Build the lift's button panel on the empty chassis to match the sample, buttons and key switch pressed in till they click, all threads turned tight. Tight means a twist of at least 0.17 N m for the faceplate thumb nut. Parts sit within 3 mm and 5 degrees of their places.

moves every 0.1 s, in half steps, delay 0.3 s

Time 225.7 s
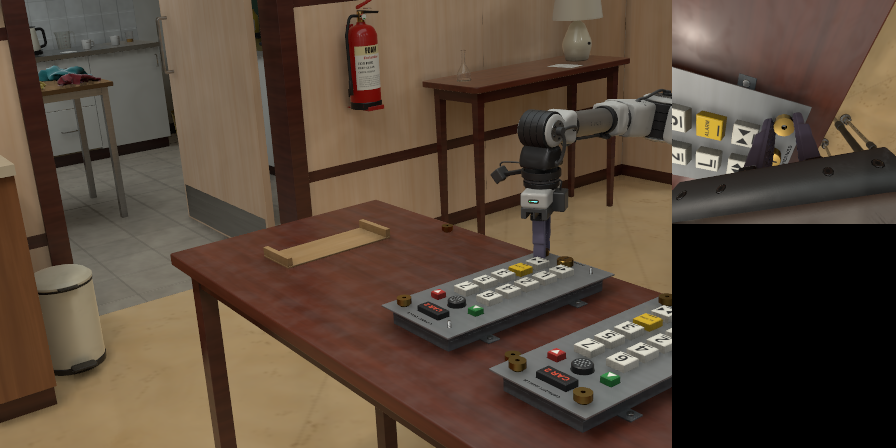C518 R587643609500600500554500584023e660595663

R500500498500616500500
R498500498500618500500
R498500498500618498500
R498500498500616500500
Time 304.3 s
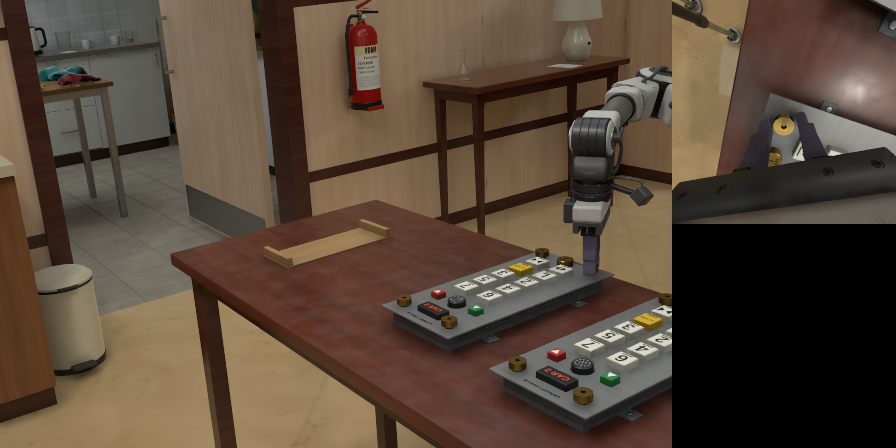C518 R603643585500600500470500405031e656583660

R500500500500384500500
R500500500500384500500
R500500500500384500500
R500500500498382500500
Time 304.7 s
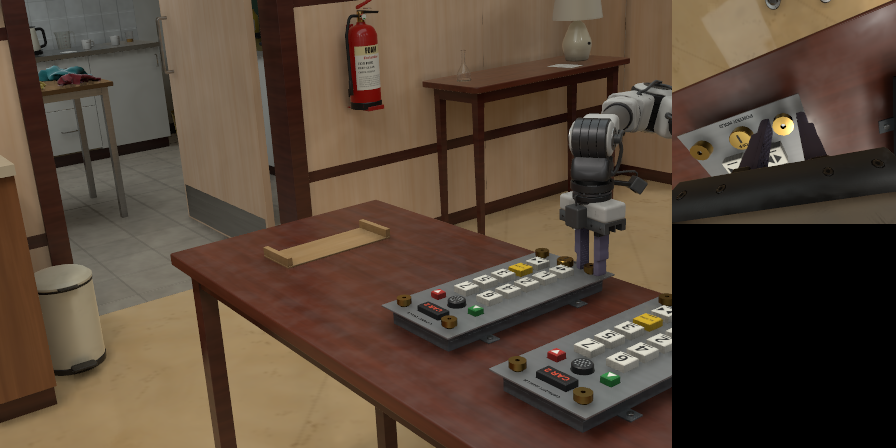C518 R603643585500600500554500416031e654590661

R500500500498382500500e500512500
R500500500500384500500e502488500
R500500500500384500500
R500500500500382500500
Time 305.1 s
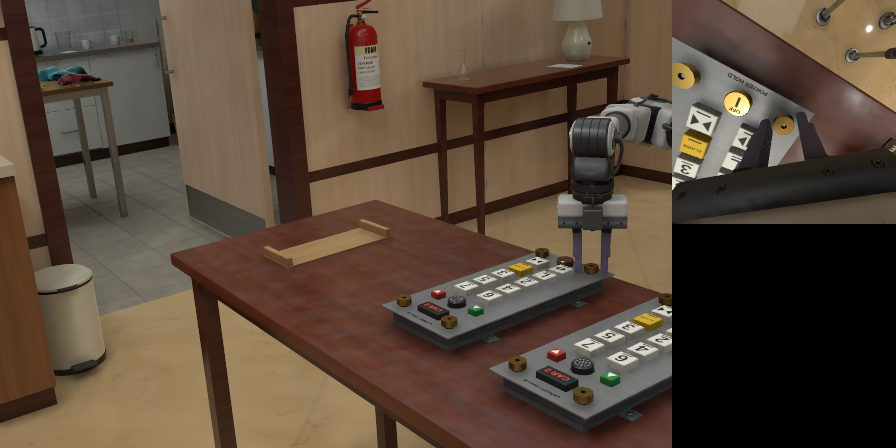C518 R603643585500600500599500487031e653597661

R500500500500382500500e500492498
R500500500500384500500e502480498
R500500500500384500500
R500500500500384500500
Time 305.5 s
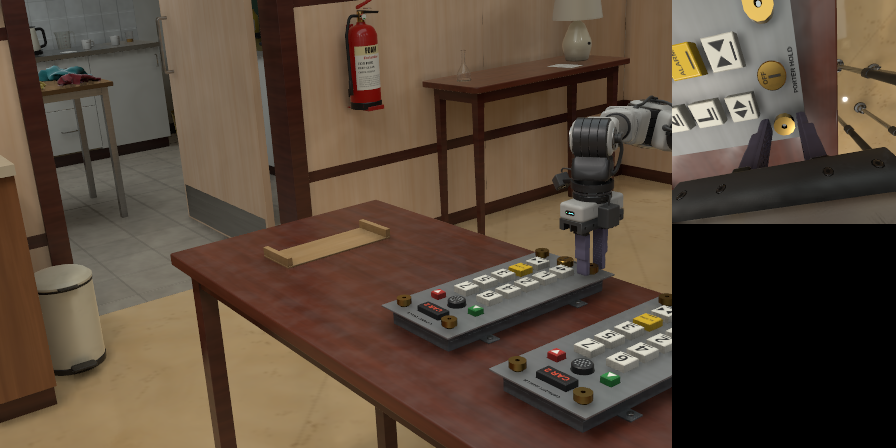C518 R603643585500600500574500567031e653598661

R500500500500382500500e502490500
R500500500500390500468
R500500500500432500500
R500500500500476500500
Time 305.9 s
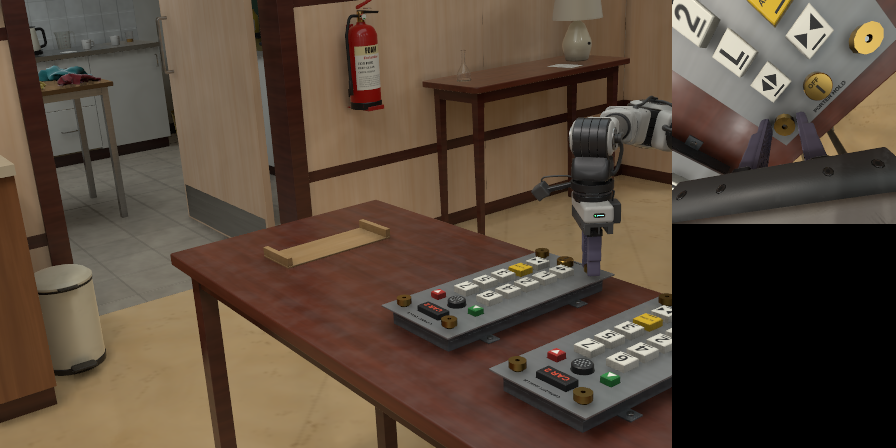C518 R603643585500600500497500600031e653598661

R500500500
R500500500500508500500
R500500500500548500500
R500500500500592500500
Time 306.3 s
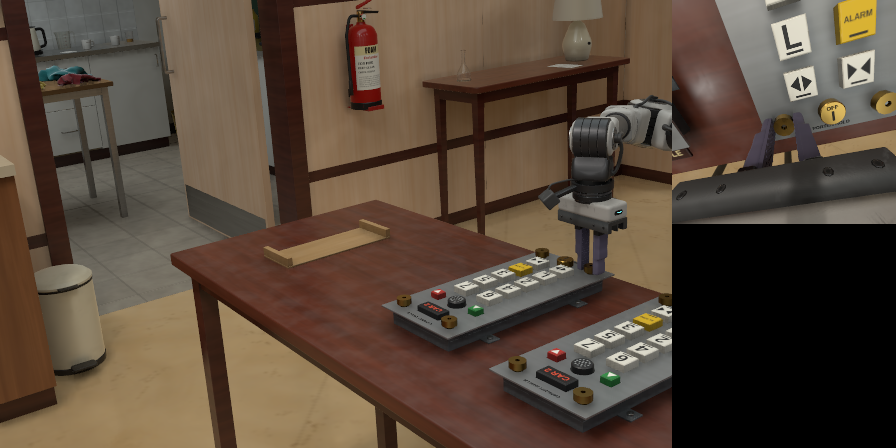C518 R603643585500600500447500585023e653597661

R500500500500614500500e508466499
R500500500500618500500
R500500500500618500500
R500500498500618500500
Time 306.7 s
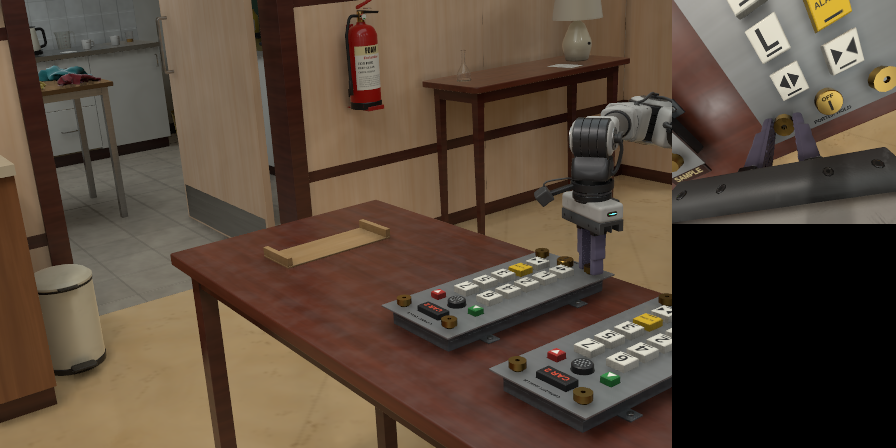C518 R603643585500600500479500598023e653594661

R500500498500618500500
R500500498500616500500
R500500498500616500500
R500500498500618498500
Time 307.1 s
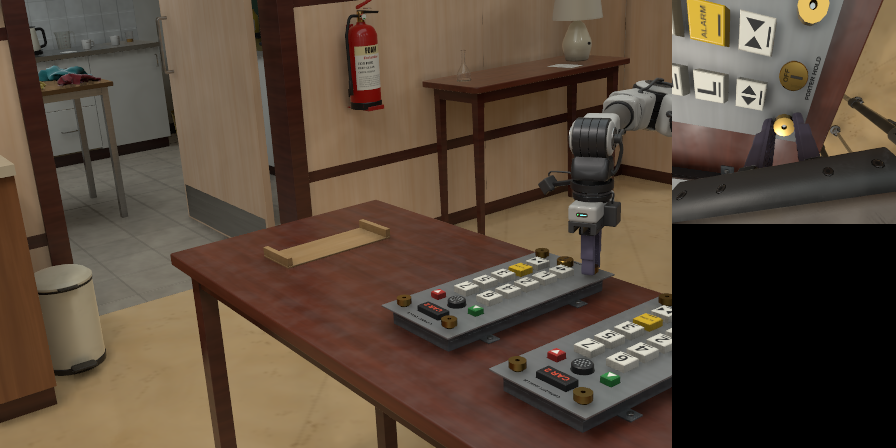C518 R603643586499600500562500579023e655587661

R500500498500618498500
R500500498500618500500
R500500498500618500500e503472492
R500500498500618500500e498492494
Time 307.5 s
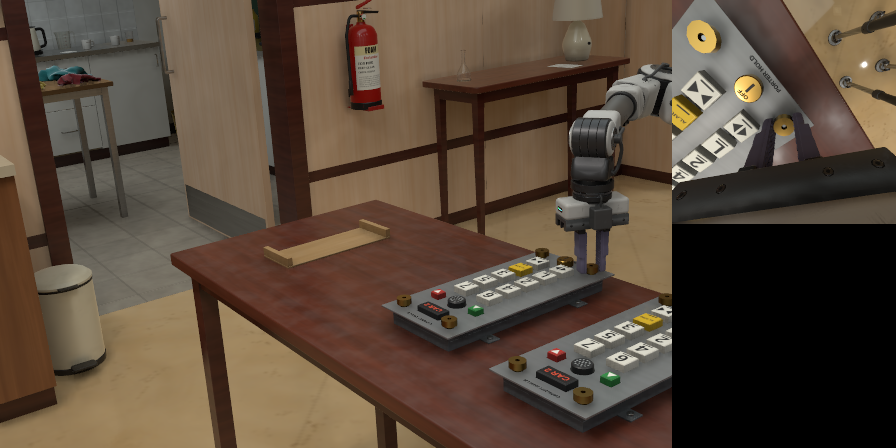C518 R603643586500600500600500503023e657579659

R498500498500618500500e498494496
R498500498500616500500e496508500
R498500498502616500500
R498500498502616500500e496498498
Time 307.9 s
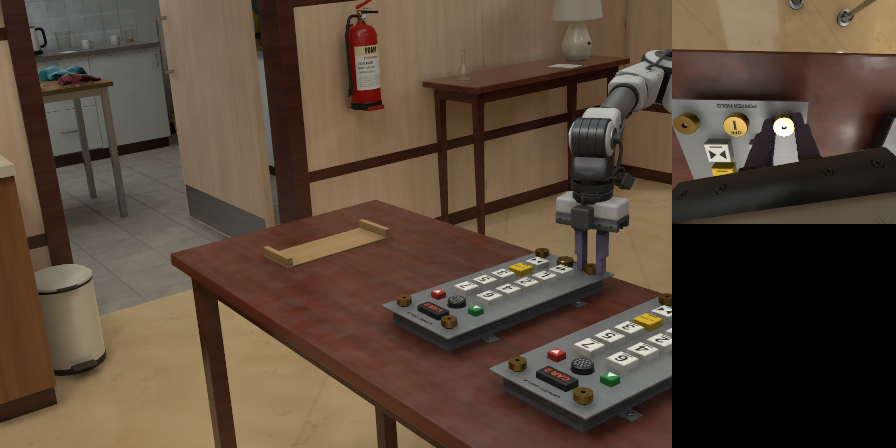C518 R603643586500600500566500425023e658574658

R498500498500602500500e496512502
R498500498500584500500
R498500500500566500500
R498500500502550500500e500488496
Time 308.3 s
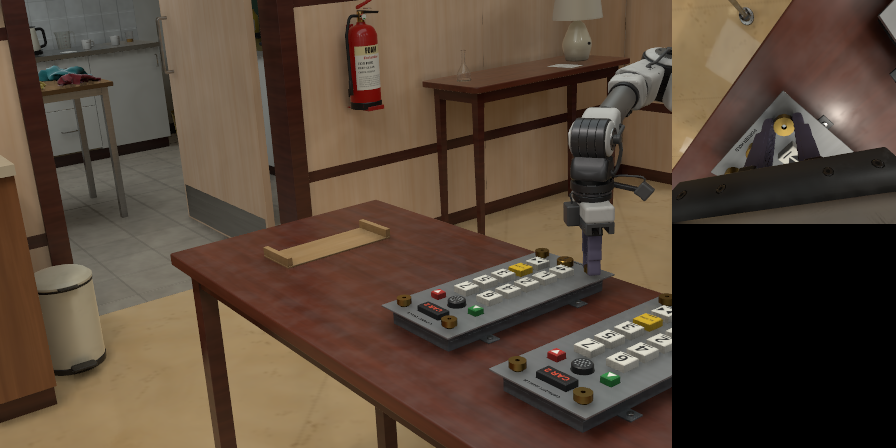C518 R603643585500600500485500401023e657573658

R498500500502534500500e498500500
R498500500500524502500e500510504
hold
R500500498
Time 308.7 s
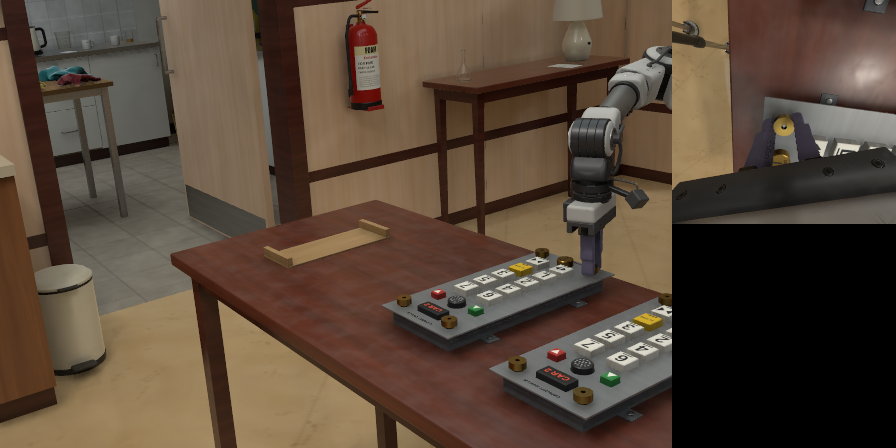C518 R603643585500600500439500421023e658572657

R500500498500502500500
hold
R500500498500502500510
R500500500500502500508
R500496500
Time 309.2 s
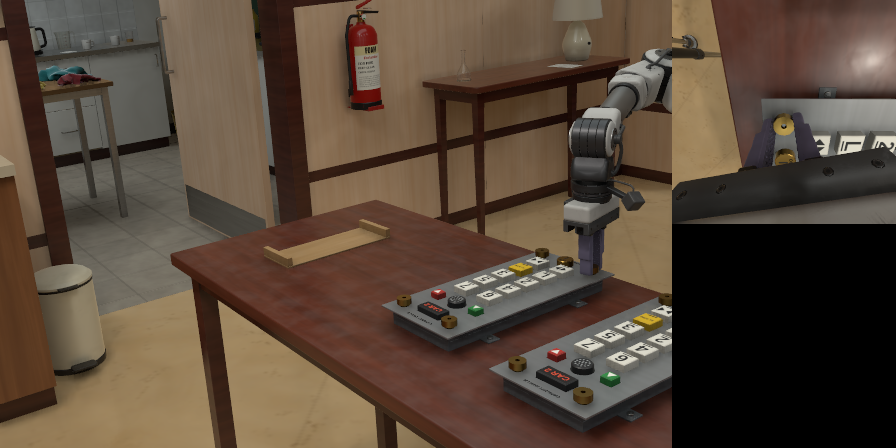C518 R603643586500600500431500427023e658573658

R500476500500500500500
R498450500500498500540
R488424499500498500540e496498498
R474408498500500498540e478508496
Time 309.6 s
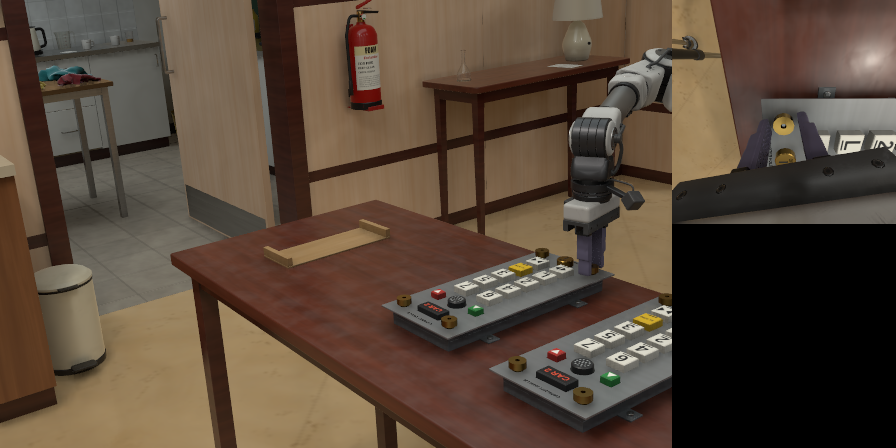C518 R603642585500600500431500428033e658573658

R447410494500500498540e460490483
R427416492500500500540e447472468
R415420489500500500540
R411424489500500500528
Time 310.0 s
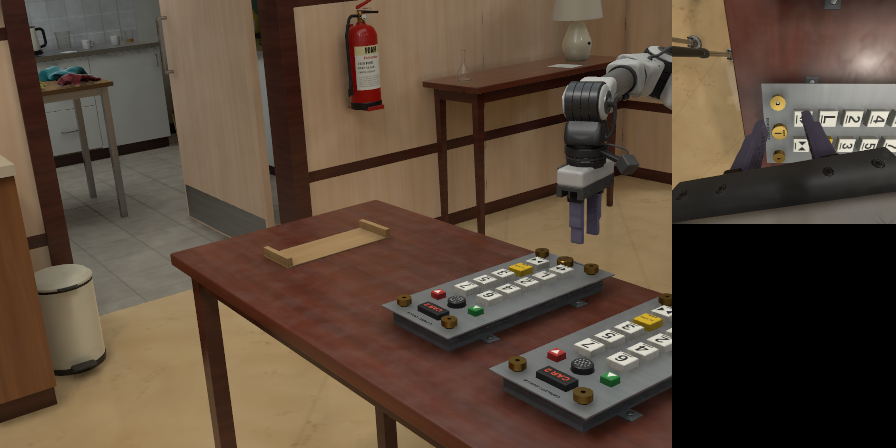C518 R599625585500600500431500427051e657572657

R411426489e434482455
R411426489e424502454
R415430489e430496450
R421436491
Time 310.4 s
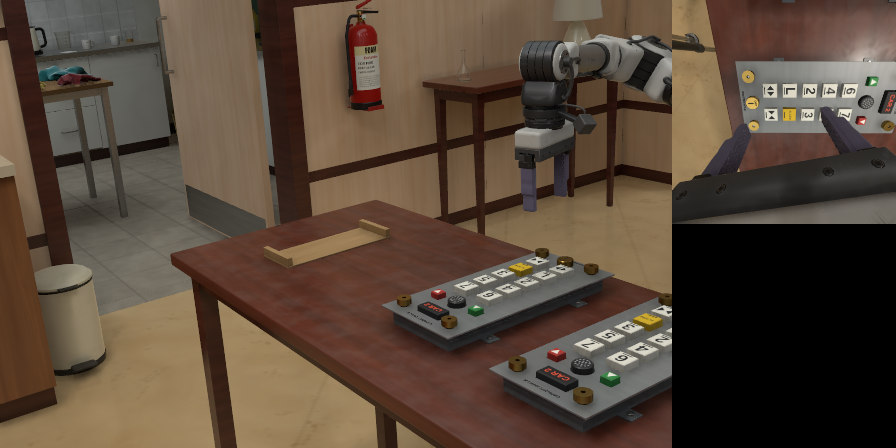C518 R580608582500600500431500427095e645565649

R437448493
R457464496
R478484498
hold
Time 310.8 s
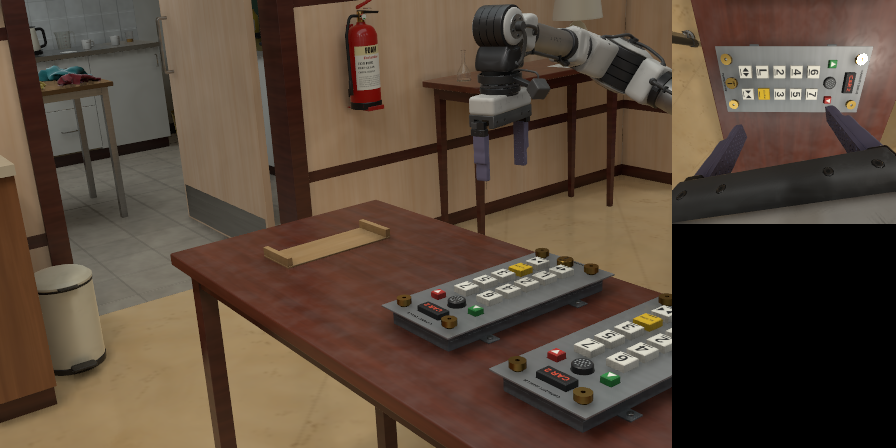C518 R565595580500600500431500427100e630563638

hold
hold
hold
hold
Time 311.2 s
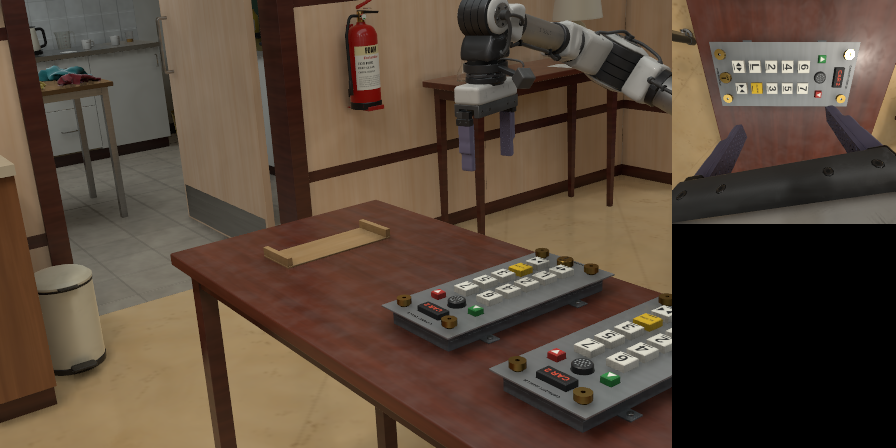C518 R559590579500600500431500427100e627561633

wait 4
R500498500
hold
R500500500
hold
hold
hold
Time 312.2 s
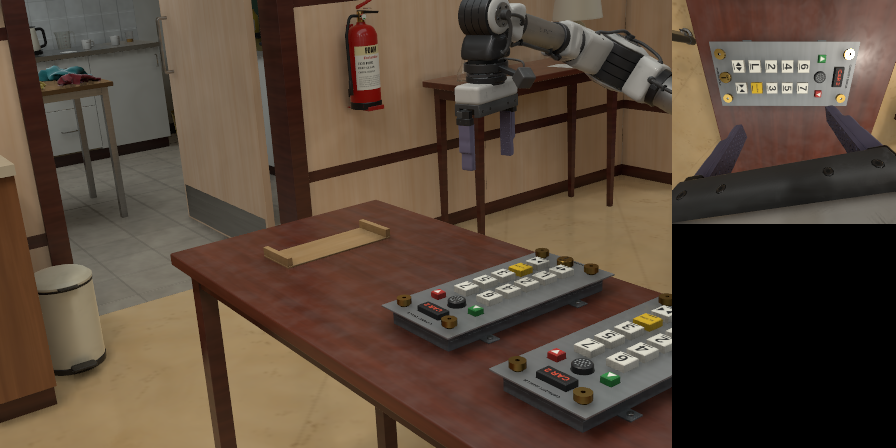C518 R559590579500600500431500427100e627561633

hold
hold
hold
hold
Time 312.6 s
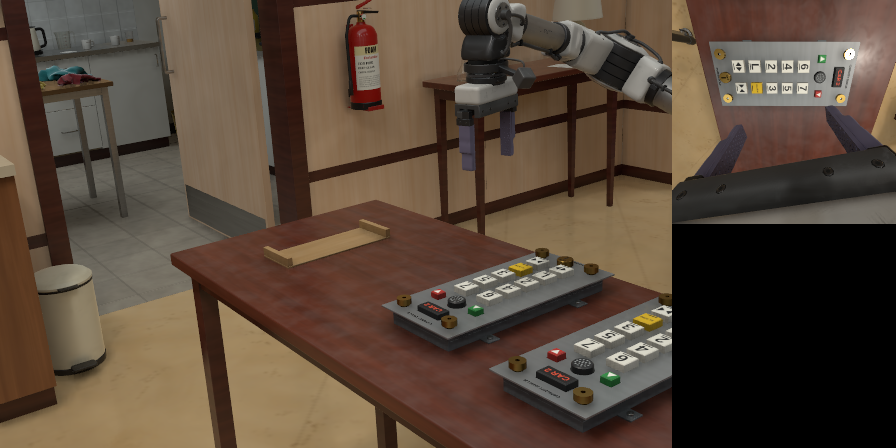C518 R559590579500600500431500427100e627561633

done
